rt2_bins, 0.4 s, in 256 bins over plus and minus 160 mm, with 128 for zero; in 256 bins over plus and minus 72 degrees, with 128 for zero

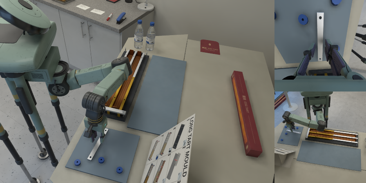R 469 -327 62, -1 1 -100, -94 35 1, 30. Base. Camera 598 -910 933, 5 72 -69, 100 -1 5

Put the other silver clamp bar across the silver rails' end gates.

0 128 128 122 128 127 128 192 128 128 128
